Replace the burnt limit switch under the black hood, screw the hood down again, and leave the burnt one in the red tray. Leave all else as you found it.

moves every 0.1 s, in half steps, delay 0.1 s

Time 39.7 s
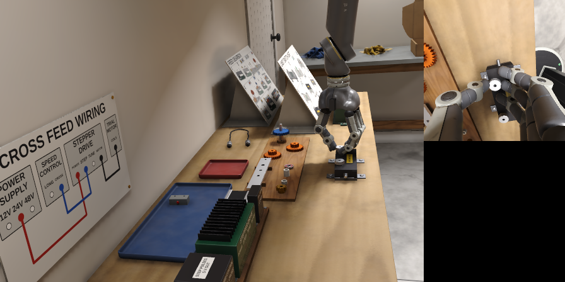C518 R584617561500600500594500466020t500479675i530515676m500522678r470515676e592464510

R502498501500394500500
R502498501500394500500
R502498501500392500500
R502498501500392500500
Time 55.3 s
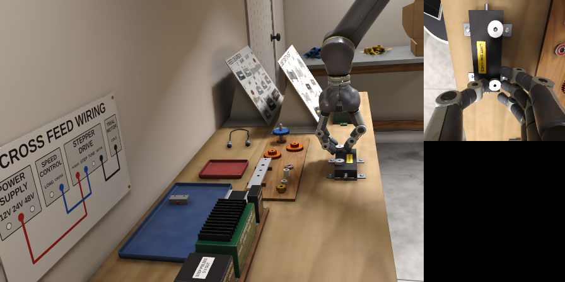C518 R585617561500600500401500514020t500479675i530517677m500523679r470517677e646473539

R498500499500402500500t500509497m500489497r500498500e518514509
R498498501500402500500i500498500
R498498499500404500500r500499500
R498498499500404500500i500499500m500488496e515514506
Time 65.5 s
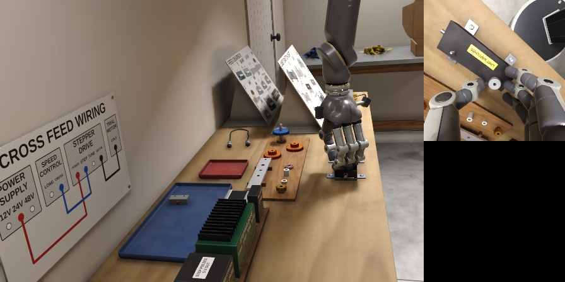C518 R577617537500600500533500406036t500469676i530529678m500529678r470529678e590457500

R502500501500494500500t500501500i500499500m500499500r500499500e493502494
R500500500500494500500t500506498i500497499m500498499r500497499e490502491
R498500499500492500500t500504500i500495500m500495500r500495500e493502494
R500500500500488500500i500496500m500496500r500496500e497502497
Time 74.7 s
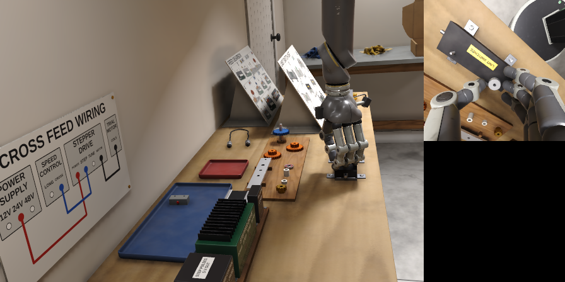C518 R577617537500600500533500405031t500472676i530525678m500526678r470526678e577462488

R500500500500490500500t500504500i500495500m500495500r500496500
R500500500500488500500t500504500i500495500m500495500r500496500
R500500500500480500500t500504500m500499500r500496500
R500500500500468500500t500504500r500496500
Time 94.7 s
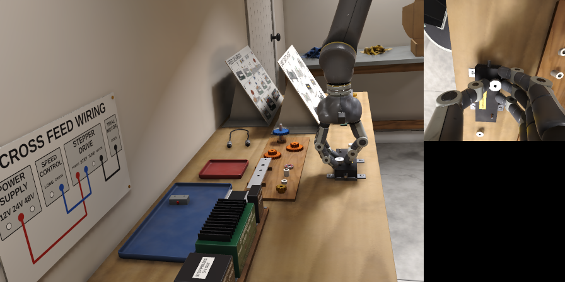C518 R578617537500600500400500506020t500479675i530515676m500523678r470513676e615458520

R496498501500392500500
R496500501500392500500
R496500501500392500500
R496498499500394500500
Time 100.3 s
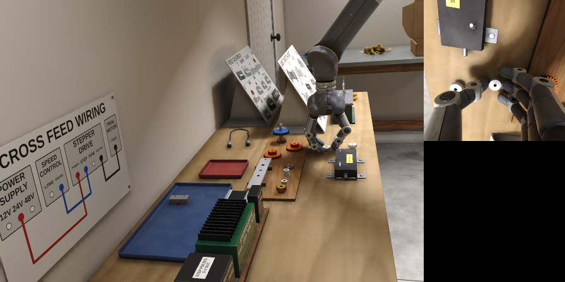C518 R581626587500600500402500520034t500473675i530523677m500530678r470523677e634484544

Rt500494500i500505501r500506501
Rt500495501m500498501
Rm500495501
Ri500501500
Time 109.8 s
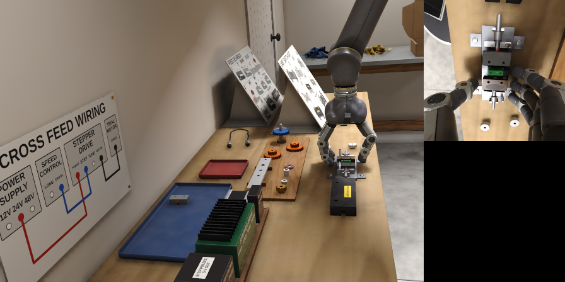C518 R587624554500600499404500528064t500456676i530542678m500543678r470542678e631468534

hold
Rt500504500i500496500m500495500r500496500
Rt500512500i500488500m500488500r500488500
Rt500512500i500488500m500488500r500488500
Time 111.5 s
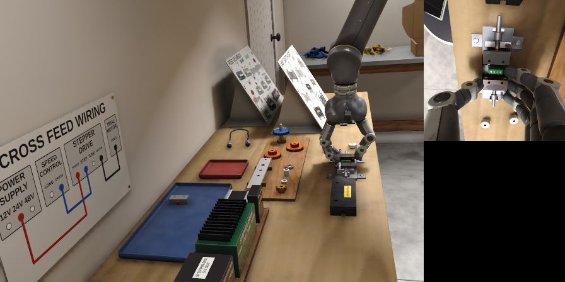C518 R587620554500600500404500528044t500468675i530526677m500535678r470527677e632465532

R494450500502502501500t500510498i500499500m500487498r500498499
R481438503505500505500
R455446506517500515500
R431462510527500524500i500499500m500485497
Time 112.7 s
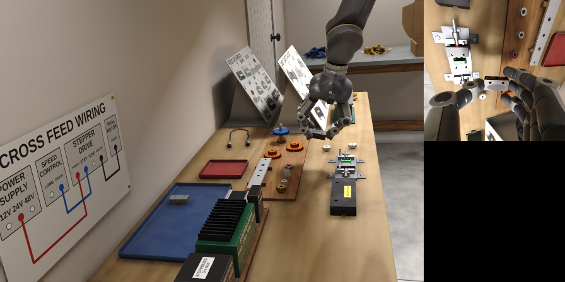C518 R568603557478595522407472525044t500469675i530525676m500536679r470525676e621450513

R481494501507500506500e436492455
R479494500507500506500e431494450
R481494501507500506500e431498450
R480492505508500508500e437502451
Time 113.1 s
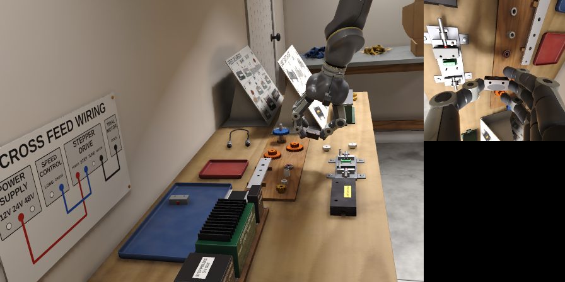C518 R564602557473593526409467524044t500469675i530525676m500536679r470525676e607449503

R478492504508500508500
R478492504509500507500
R480494505509500507500
R481496503509500507500
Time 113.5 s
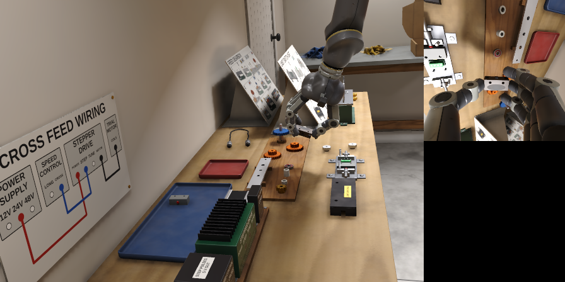C518 R559600558467589531411460522044t500469675i530525676m500536679r470525676e598450496

R481496503509502507500
R479496502508500508500
R466496503513500512500
R446498508519500520500i500499500m500484496r500499500
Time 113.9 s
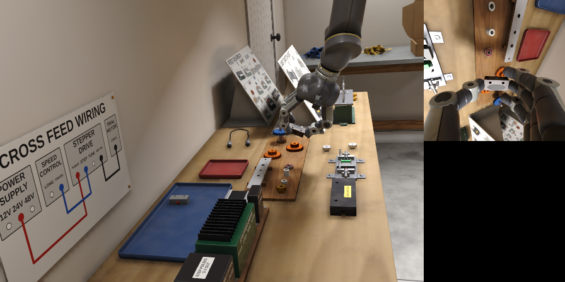C518 R554599559462585537414453519044t500469675i530525676m500536679r470525676e590453490

R429498509525500523500e432538469
R424500512517500515500e452532485
R424504512505500505500e474522497
R424510512493500496500
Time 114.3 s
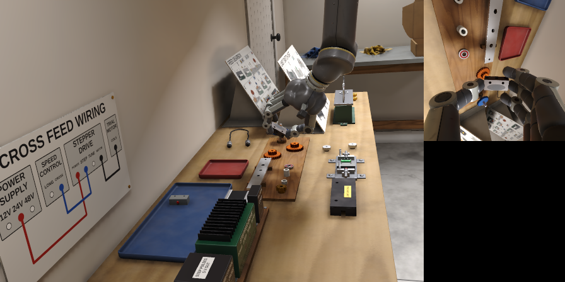C518 R538599561452574547420441513044t500469675i530524676m500536679r470524676e580459487

R424514512486500490500
R426516513485498487500
R430520514483498487500
R430522514483498487500
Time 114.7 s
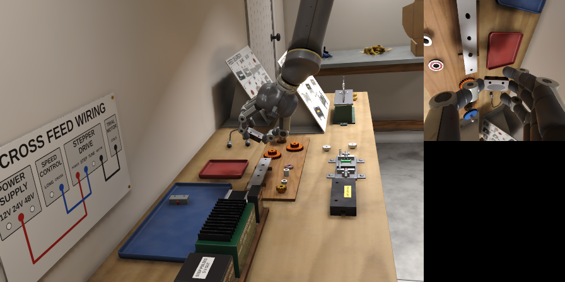C518 R522603563458582539416449518044t500469675i530524676m500536679r470524676e581463496

R430524514483500487500
R430526514484500489500
R434524513484498489500
R447520510486498492500
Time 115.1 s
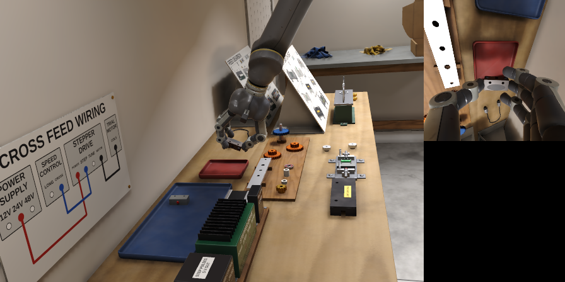C518 R506609566467590528411460523044t500469675i530524676m500536679r470524676e585474515

R462514508489500495500
R481508503
hold
R501500498
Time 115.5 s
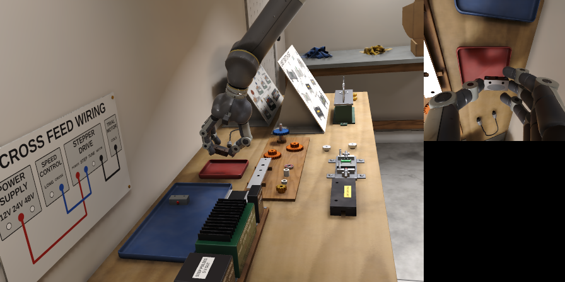C518 R499612567471593522410465525044t500469675i530524676m500536679r470524676e585480520

hold
hold
R500502500499498498500
R499506502494498492500
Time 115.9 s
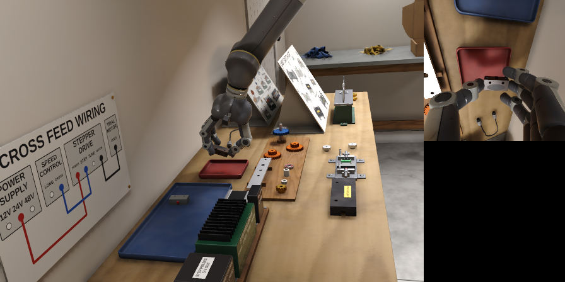C518 R499612567470593522410465525044t500469675i530524676m500536679r470524676e585480520

R498512501491500487500
R498518501488502484500
R496522499484500481500
R496522501483500479500
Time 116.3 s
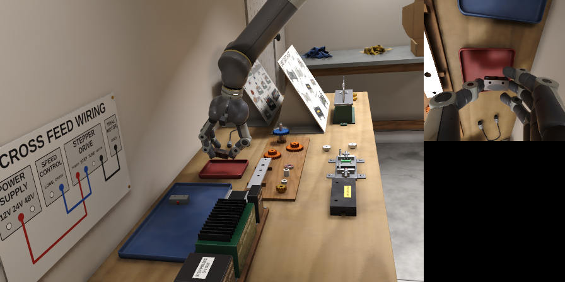C518 R499615567480597515407477528044t500469675i530524676m500536679r470524676e583489524

R495522503483500479500
R496520501485500479500
R498518501488500484500
R498516499491500489500
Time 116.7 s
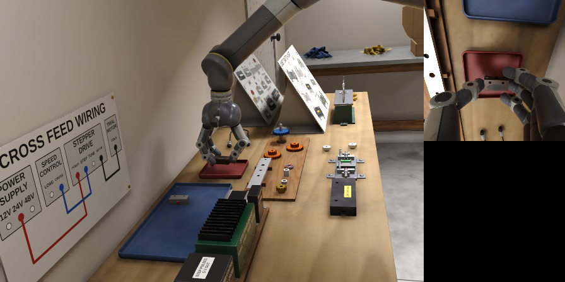C518 R499620567496600503404495529044t500469675i530524676m500536679r470524676e577503524

R500520500
R500524500
R500516500
R500506500
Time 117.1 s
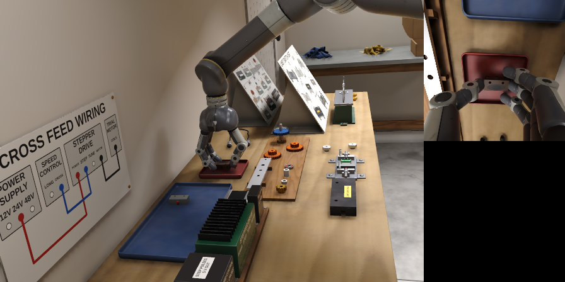C518 R499624567500600500404500529044t500469675i530524676m500536679r470524676e575509524

hold
hold
Rt500505499m500491498
Rt500501500m500499500
Rt500499500i500501500m500501500r500501500
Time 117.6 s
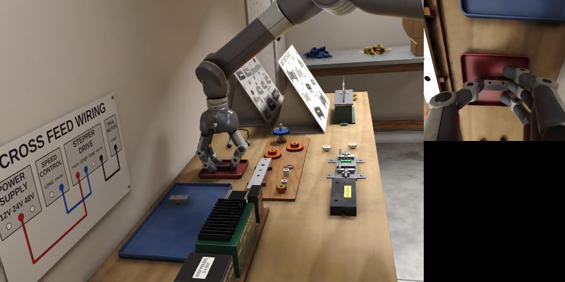C518 R499624567499600500404499529044t500469676i530524676m500536679r470524676e575508524

Rt500497500i500503500m500502500r500503500
Rt500496500i500505500m500503500r500505500
Rt500493500i500510501m500506500r500510501
Rt500492500i500512501m500508499r500512501
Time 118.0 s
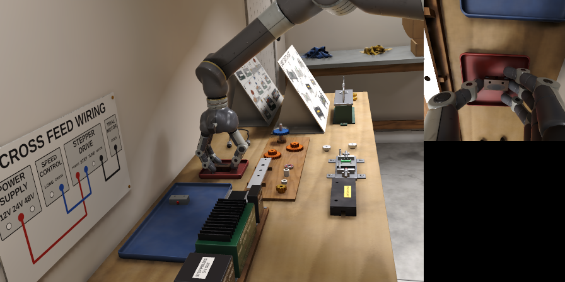C518 R499624567499600500404499529050t500465676i530528676m500539679r470527676e575508524

Ri500510501m500505499r500510501
Rt500496500i500506501m500500499r500506501
Ri500503501m500496500r500503501
Rm500496500
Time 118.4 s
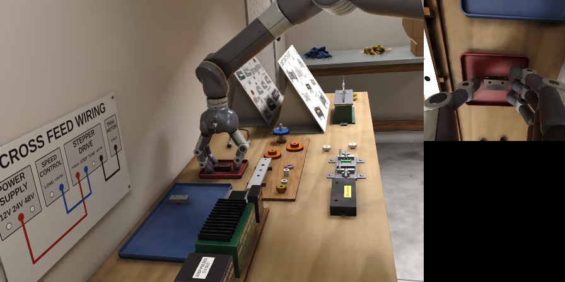C518 R499624567499600500404499529062t500459676i530539678m500544678r470538678e575508524

Ri500501500m500497500r500501500
hold
hold
R500484500t500498500i500501500r500501500
R501466498
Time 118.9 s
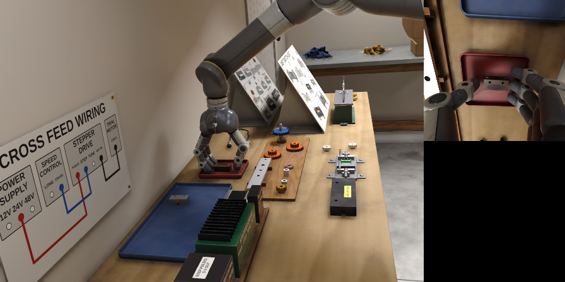C518 R499624567500600500404500529059t500458676i530540678m500541678r470540678e575508524

R496448491501500502500t500499500i500501500r500501500
R491440481504500507500
R480450467512500518500
R474468453517500530500e534414489
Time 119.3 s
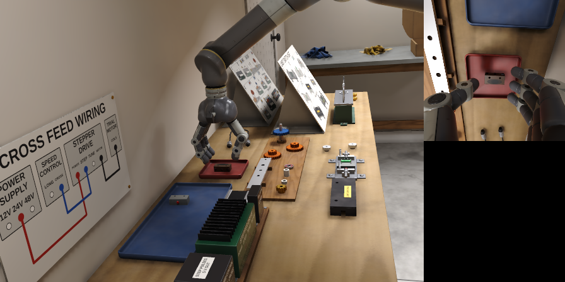C518 R497613564495600503405494529060t500457676i530540678m500541678r470540678e578494522

R470478444518500534500e532420482
R469480441519500534500e514428464
R468484437519500534500e493434442
R463486432516498531500e473448424
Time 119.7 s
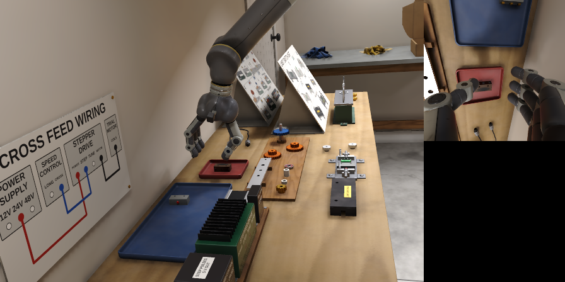C518 R489608552470594517410466526060t500457676i530541678m500541678r470541678e581478514

R457492424e462472427
R448500417498496501500e462500450
R444510416491496487500e466528482
R446516419487496480500e466548501
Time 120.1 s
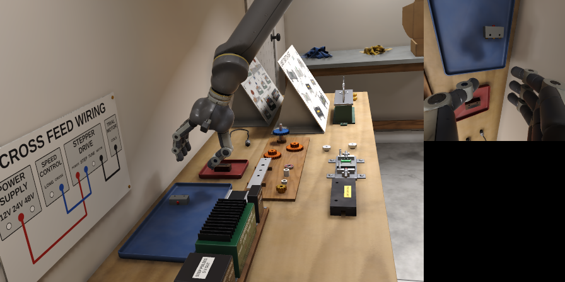C518 R479607535461590519412458523060t500457676i530541678m500541678r470541678e574477503

R448518425486496477500e463558500
R458522436485494479500e460562495
R473528461488496482500e466558495
R488526484494498486500e476546497
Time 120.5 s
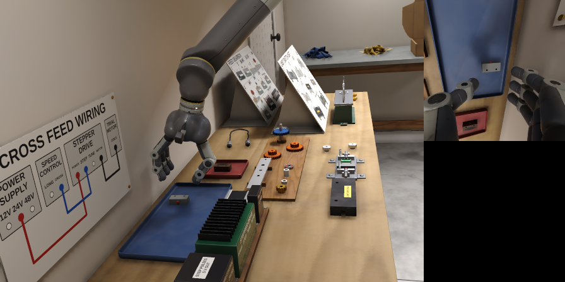C518 R470612519477597508406475524060t500457676i530541678m500541678r470541678e565490502

R497514497e489524501
R501504498
hold
hold
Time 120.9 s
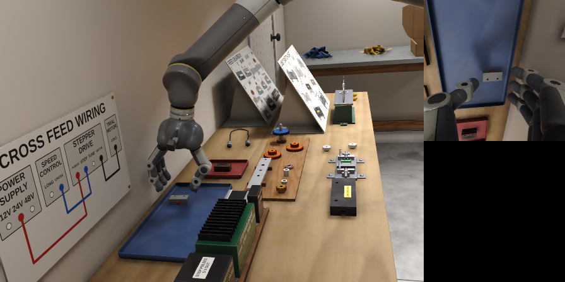C518 R469615518481598507405480524060t500457676i530541678m500541678r470541678e564493502

R498504501499500498500
R498508501498500493500
R500514500495500488500
R499516502494500484500
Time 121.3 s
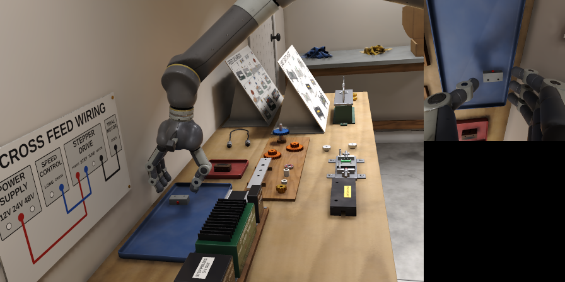C518 R469616518485599505404484524060t500457676i530541678m500541678r470541678e562497502

R499520502494502484500
R498520499494502484500
R498520499496500486500
R500518500498500491500
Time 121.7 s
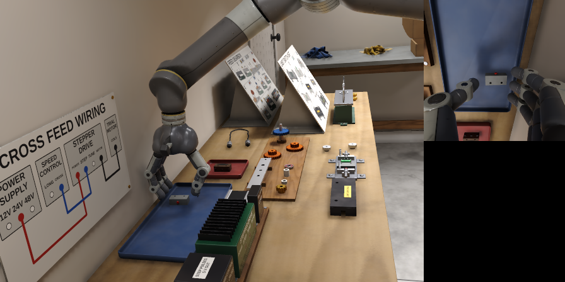C518 R469620518497600501403497525060t500457676i530541678m500541678r470541678e558509500

R502516501499500496500
R504512499
R506512500
R507510498
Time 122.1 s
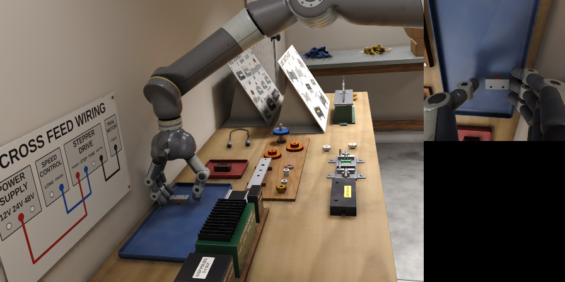C518 R469624518500600500403500525060t500457676i530541678m500541678r470541678e557512500

hold
hold
hold
Rt500504500i500496500m500496500r500496500
Rt500512500i500488500m500488500r500488500
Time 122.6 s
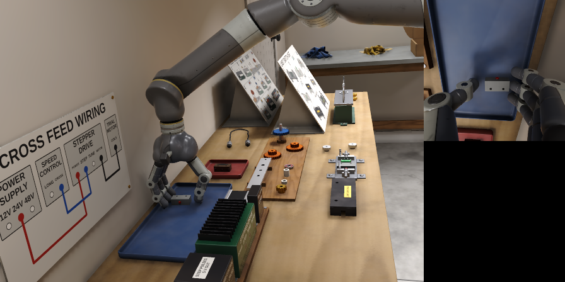C518 R470625518500600500403500525060t500457676i530541678m500541678r470540678e557512500

Rt500503500i500498500m500498500r500498500
Rt500502500i500498500m500498500r500498500
Rt500501500i500499500m500499500r500499500
Rt500506499i500495499m500495499r500495499
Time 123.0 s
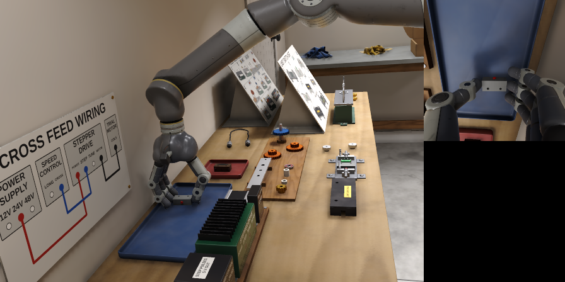C518 R470624518500600500403500525049t500463676i530535678m500535678r470535678e557512500

Rt500511498i500494499m500494499r500494499
Rt500512497i500494499m500493499r500494499
hold
Rt500510498i500496500m500489498r500496500
